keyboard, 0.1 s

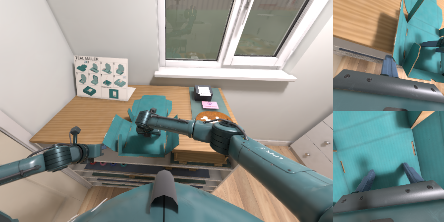R -85 555 408, 3 93 36, 100 0 -6, 79. L -299 512 301, 14 76 63, 99 -16 -3, 0. Base. Camera 1423, 0 68 73, 100 0 0

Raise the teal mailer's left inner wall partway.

L> d20 r4 k1 l2
